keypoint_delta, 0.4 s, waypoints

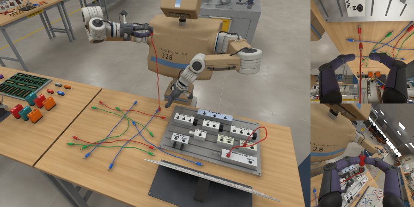R -25 343 839, 95 19 25, 31 -63 -71, 7, tips 0 -12 130, 0 11 129. L 39 720 782, -44 89 16, -32 1 -95, 31, tips 0 24 130, 0 -24 131. Base. Camera 871, -3 68 73, 100 4 0

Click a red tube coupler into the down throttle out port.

R499500501503495495499504504t500513493i500476478 L472557532515504479491503475t500500500i500500500 B500500500
